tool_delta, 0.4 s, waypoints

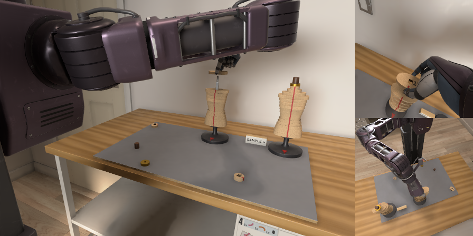R 152 82 810, -33 93 17, 46 0 89, 20, tips 12 17 104, 13 61 105, 5 38 55, -8 36 49, -18 34 44. Base. Camera 360, 0 31 95, 100 1 0

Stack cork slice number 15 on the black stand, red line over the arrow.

R491499522501500499484t502505499i501495499m500500500r500500500l500500500 B500500500
